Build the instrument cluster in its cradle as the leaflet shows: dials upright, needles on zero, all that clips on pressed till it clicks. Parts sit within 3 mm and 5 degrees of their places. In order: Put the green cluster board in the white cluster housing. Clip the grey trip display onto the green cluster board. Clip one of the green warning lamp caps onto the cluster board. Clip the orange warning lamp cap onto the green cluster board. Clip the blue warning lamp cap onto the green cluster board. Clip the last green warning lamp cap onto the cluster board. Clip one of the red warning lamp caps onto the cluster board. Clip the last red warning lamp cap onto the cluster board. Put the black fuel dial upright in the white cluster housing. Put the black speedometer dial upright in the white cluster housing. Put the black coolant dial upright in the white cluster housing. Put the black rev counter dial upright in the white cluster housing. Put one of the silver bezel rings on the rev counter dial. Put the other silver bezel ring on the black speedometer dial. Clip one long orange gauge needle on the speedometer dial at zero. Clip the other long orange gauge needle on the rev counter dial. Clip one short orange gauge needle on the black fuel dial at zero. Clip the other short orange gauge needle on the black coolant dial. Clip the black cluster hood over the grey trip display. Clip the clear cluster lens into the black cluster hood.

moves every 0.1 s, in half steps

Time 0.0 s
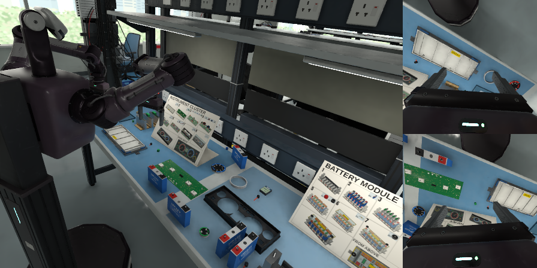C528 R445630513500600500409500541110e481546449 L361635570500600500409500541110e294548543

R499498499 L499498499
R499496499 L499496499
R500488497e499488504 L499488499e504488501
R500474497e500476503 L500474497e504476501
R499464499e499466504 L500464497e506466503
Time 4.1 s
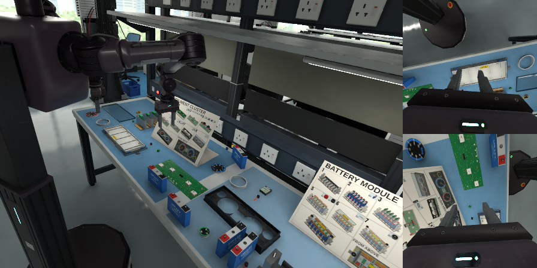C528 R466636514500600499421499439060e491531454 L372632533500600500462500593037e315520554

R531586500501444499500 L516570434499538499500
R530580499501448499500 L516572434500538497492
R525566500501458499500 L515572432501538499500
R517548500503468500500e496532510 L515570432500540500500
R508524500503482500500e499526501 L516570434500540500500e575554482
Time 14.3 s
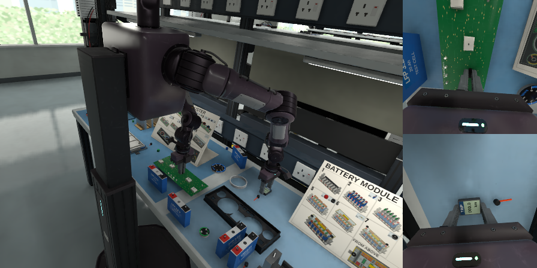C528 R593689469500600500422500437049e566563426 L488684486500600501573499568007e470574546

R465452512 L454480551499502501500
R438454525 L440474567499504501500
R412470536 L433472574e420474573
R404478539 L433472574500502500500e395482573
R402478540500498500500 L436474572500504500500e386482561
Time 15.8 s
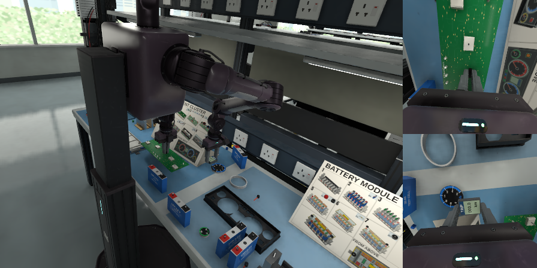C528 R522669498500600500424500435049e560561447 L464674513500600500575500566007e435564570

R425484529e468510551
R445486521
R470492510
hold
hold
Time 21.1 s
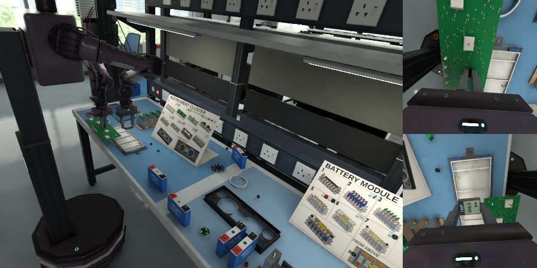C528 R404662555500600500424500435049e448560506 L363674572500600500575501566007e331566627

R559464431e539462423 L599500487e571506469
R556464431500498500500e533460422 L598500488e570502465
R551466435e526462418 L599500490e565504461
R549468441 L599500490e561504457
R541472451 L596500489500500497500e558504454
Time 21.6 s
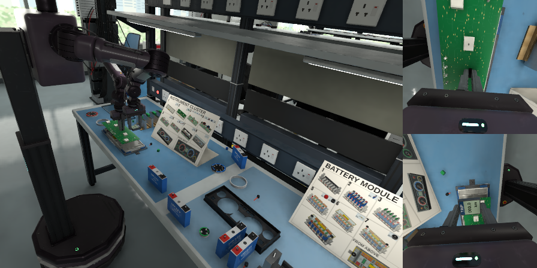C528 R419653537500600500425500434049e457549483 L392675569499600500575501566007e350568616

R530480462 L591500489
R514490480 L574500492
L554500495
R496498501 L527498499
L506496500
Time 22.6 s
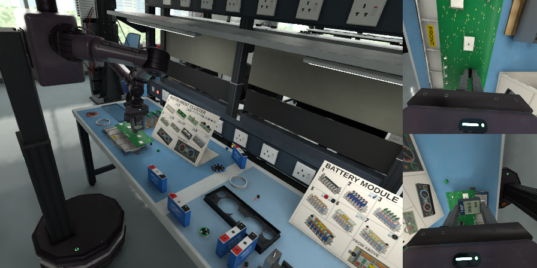C528 R424650532500600500425500434049e457547476 L410676567500600500575500566007e360568607

hold
hold
hold
R496498501 L496496501
hold
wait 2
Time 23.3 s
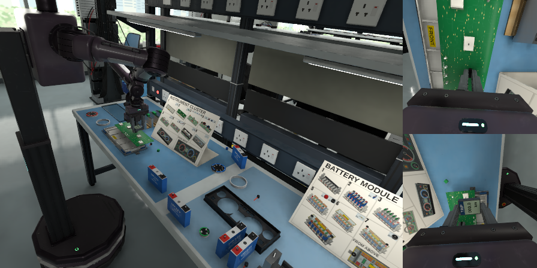C528 R424650532500600500425500434049e457547476 L410675567500600500575500566007e360568607

L475502500
L453506498
L442508498
L442508498
L449508497
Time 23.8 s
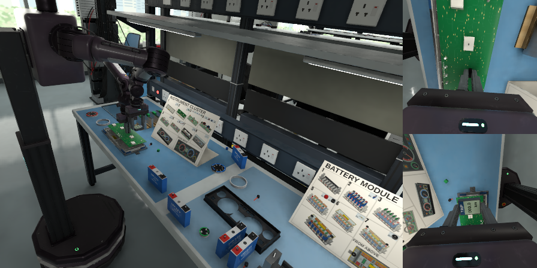C528 R423650532500600500425500434049e457547476 L397678566501600500575500566007e354570612

L462506498
L479506498499500501500e496500504
L493510499e503500497
L499512499
L497512500
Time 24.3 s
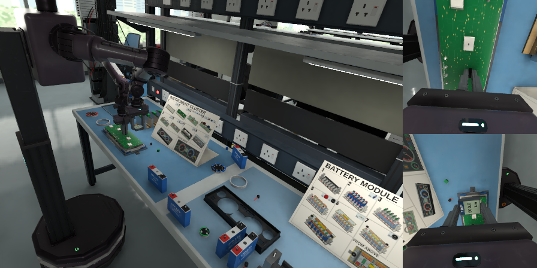C528 R424650532500600500425500434049e457547476 L394680566500600499575501566007e352571613

L497516500
L497520500
L497512500
hold
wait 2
L499500501501500499510
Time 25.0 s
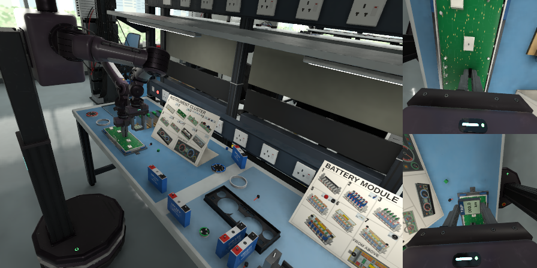C528 R423650532500600500425500434049e457547476 L394684566500600499575501566007e352573612

L499500501501500499507
hold
hold
L497500500
hold
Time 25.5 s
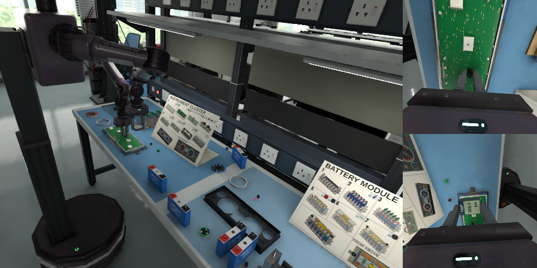C528 R424650532500600500425500434049e457547476 L394684566500600500575500566014e352573612

R494500503 L497494500
R481512518 L496470501500502500500
R466524536 L493444507500504500504
R454534551 L479430524500512500500
R449540559501500499500 L463430542500524500506e470444549
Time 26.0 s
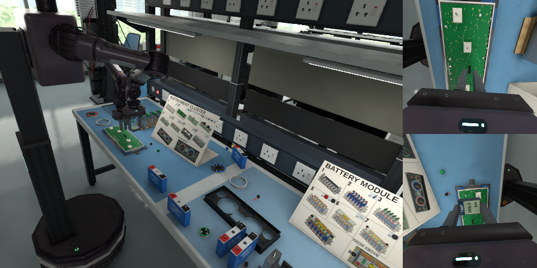C528 R416656541500600500425500434049e456552487 L391672570501600500580500560014e349567617

R444542560 L449448559500532500500e454444553
R443542559 L437472570499536501508e439452552
R446542559 L431488576499538501500e432458545
R447542558 L430494577500536500500
R449540556 L433498574500536500500
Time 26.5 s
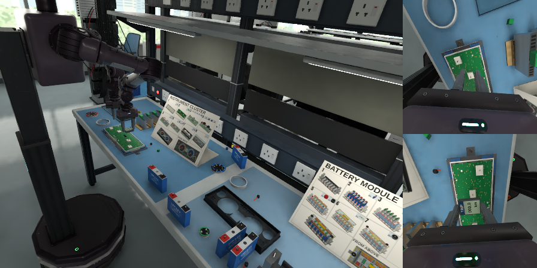C528 R401669558500600500425500434049e446563508 L374666590500600499595500530022e332554630

R453536552503500500500 L437500570501534501500
R461528541 L449500559501528501500
R473522529e470512532 L463498542500520500500e442496509
R486512514 L480498520500512500500e462506504
hold
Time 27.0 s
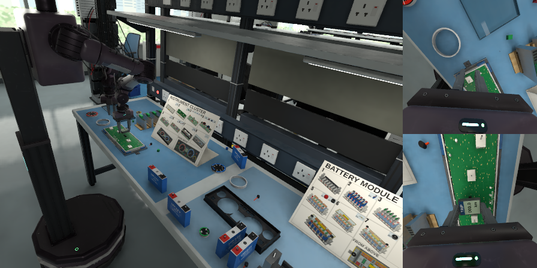C528 R393675567500600501425501434049e437569518 L363666602500600499599500510022e315550634

L500498497
R503498497
hold
hold
hold
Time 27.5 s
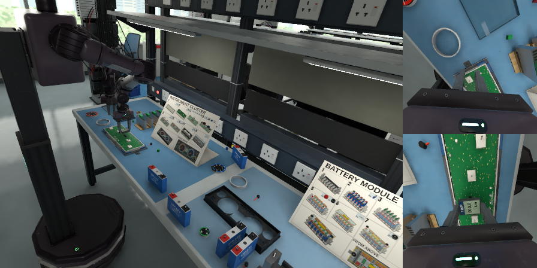C528 R394675567500600501425501434049e437569518 L363666602500600499599500510022e315550634

hold
hold
hold
R501500496 L503498497
R503500494 L504500496
hold
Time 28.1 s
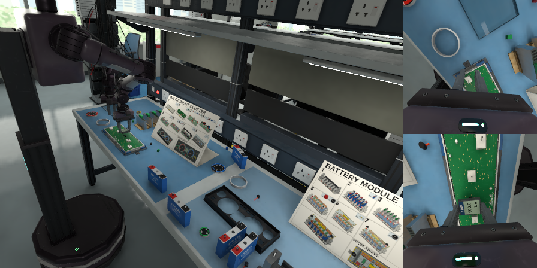C528 R394675566500600501425501434049e437569518 L364666602500600499599500510022e315551634

hold
hold
R497508497499498499500
R497518497
R497522497
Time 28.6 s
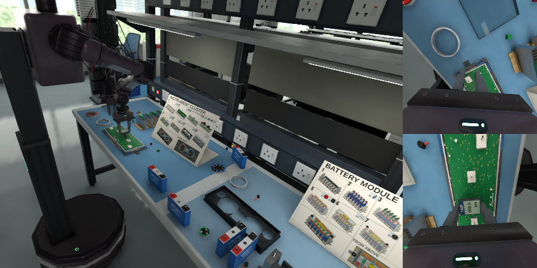C528 R394677566501600500425501433049e436570518 L364666602500600499599500510022e315551634

R497522497
R500520497500500500500
R500518497
R500516497
R500516497
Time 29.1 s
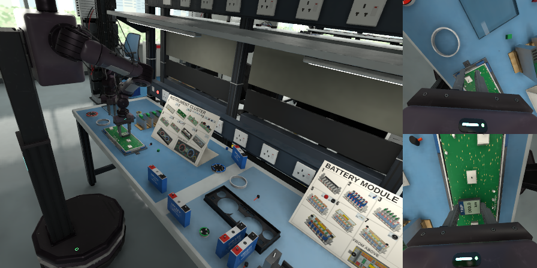C528 R394682566501600500425500433049e434572519 L364666602500600500599500510022e315551634

hold
hold
R500508497
R500498497
hold
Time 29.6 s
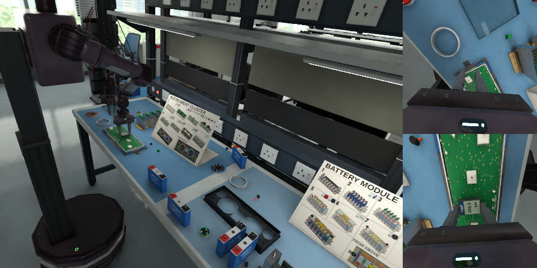C528 R394682566500600500425500433049e434573519 L364666602500600499599500510022e315551634

hold
L499496496
hold
hold
R500498497
hold
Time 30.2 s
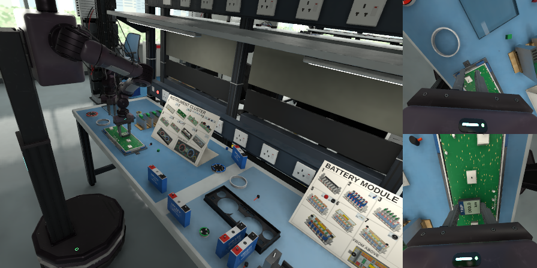C528 R394682566500600500425500433049e434573518 L364666602500600499599500510022e315551634

hold
R500484497
R500470497
R500466497
R500470497
